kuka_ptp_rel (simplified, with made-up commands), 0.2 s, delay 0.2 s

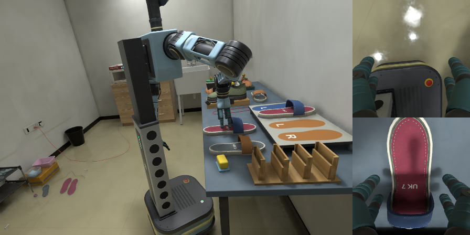R joints 36 79 -81 139 49 -70 5, 255 -254 864, 0 0 -100, 49 87 0, 98, tips 19 -57 131, 19 57 131, -19 57 131, -19 -57 131. L joints -2 16 -113 36 -17 -40 -55, 14 275 497, 16 24 -96, 99 -7 14, 112, tips 19 66 131, 19 -66 131, -19 -66 131, -19 66 131. Torso joints 778. Base. Camera -301 -1016 1281, 33 87 -37, 91 -40 -14

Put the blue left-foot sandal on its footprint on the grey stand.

R: PTP_REL {A1 -0.93, A2 -1.11, A3 -0.56, A4 -1.77, A5 -1.43, A6 1.17, A7 0.11}
